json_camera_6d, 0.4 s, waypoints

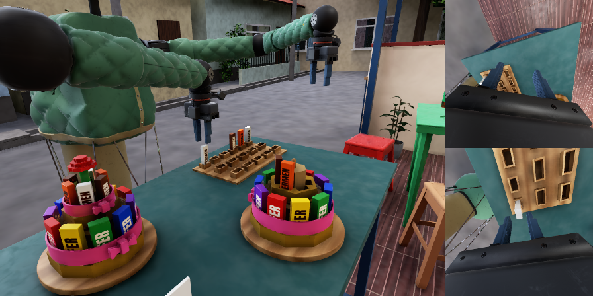R -64 -31 910, 4 94 34, 79 18 -58, 32. L 358 -245 1003, 4 94 34, 38 30 -88, 62. Base. Camera 391, -4 -94 -34
{"right": {"position": [-0.064, -0.031, 0.910], "rotation": [0.609, -0.288, 0.739, 0.792, 0.178, -0.584], "gripper": 0.032}, "left": {"position": [0.358, -0.245, 1.003], "rotation": [0.925, -0.163, 0.344, 0.379, 0.299, -0.876], "gripper": 0.062}, "base": [0.000, 0.000, 0.000]}

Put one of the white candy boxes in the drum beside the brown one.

{"right": {"position": [-0.062, -0.003, 0.923], "rotation": [0.608, -0.298, 0.735, 0.792, 0.176, -0.584], "gripper": 0.032}, "left": {"position": [0.358, -0.245, 1.003], "rotation": [0.925, -0.164, 0.344, 0.379, 0.299, -0.876], "gripper": 0.062}, "base": [0.000, 0.000, 0.000]}
